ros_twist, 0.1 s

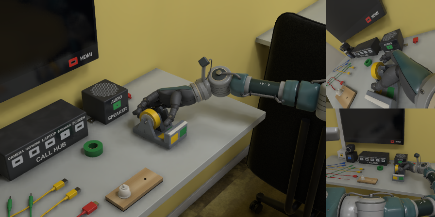R 658 -273 62, 11 92 -38, 99 -13 -3, 80, tips 16 -1 124, 22 94 125, 4 94 125, -15 128 113, -35 118 91. Base. Camera 123 648 773, 40 -74 -54, -88 -48 0

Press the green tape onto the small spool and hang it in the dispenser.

twist: {linear: {x: 0.000, y: 0.000, z: 0.000}, angular: {x: 0.00, y: 0.00, z: 0.00}}
gripper: {position: 0.079}
thumb: {thumb_x: 0.000, thumb_y: 0.000, thumb_z: 0.000}
index: {index_x: 0.000, index_y: 0.000, index_z: 0.000}
middle: {middle_x: 0.000, middle_y: 0.000, middle_z: 0.000}
ring: {ring_x: 0.000, ring_y: 0.000, ring_z: 0.000}
little: {little_x: 0.000, little_y: 0.000, little_z: 0.000}
cmd_vel: {linear: {x: 0.000, y: 0.000}, angular: {z: 0.00}}
